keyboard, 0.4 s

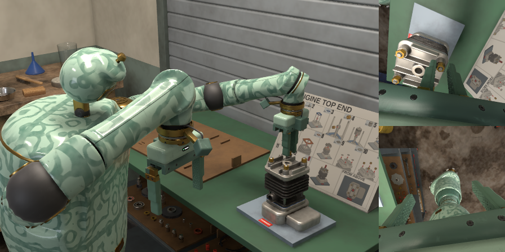R -36 488 841, 0 100 0, -65 0 -76, 110. L 279 627 1325, 0 100 0, 73 1 68, 22. Base. Camera 833, -1 38 93, 100 3 0

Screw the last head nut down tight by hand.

L> s1 q50
